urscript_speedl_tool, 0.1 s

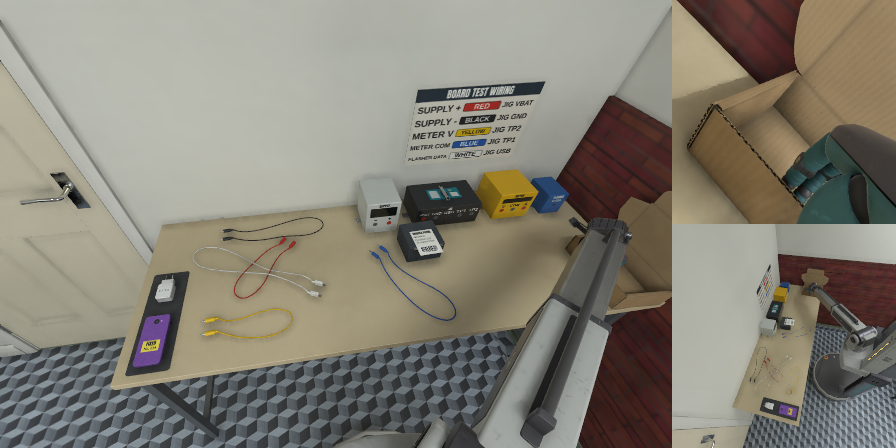R 806 807 602, -1 100 -1, 96 1 29, 28, tips 15 26 122, 21 69 123, 4 69 123, -12 69 119, -27 71 108. Base. Head 0 46. Camera 849, 0 72 69, 100 0 0

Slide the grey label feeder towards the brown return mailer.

speedl(in_tool([0.001, 0.003, -0.048, 0.00, 0.00, 0.00]), a=5)
rq_move(178)
set_thumb([0.000, 0.000, 0.000])
set_index([0.000, 0.000, 0.000])
set_middle([0.000, 0.000, 0.000])
set_ring([0.000, 0.000, 0.000])
set_little([0.000, 0.000, 0.000])
set_base([0.000, 0.000, 0.00])
set_head([0.00, 0.00])
